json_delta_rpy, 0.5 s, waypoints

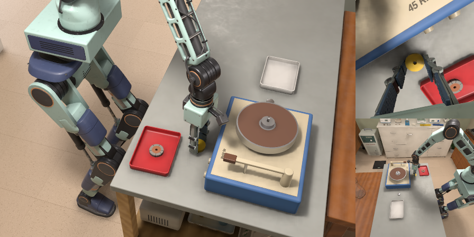R 496 -218 806, 0 -1 -100, -25 -97 1, 44. Base. Camera 667 -1010 1822, -19 64 -75, 95 30 1

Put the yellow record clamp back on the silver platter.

{"arm": {"position": {"x": 24.5, "y": 7.5, "z": 89.6}, "rotation": {"roll": -0.1, "pitch": -0.1, "yaw": 0.0}, "grip": 0.28}, "base": {"forward": -0.1, "left": -0.1, "turn_left": 0.0}}
